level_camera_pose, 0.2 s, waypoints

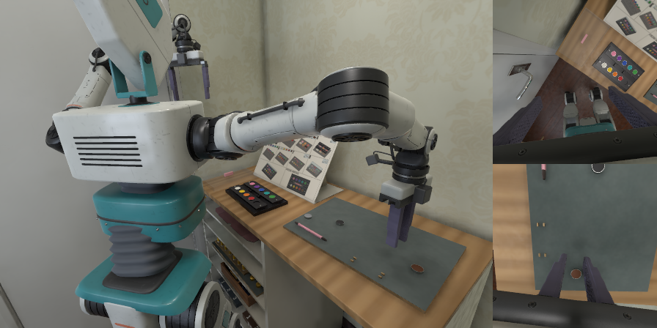R 357 403 501, -1 100 1, 87 0 49, 32. L -227 44 997, 0 100 0, 97 0 -25, 128. Base. Camera 480, -2 33 94, 100 7 0
R589601375499600501587500549032 L443511499500600500597500475128 B500500500

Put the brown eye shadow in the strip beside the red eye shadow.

R596603367500600500587500549032
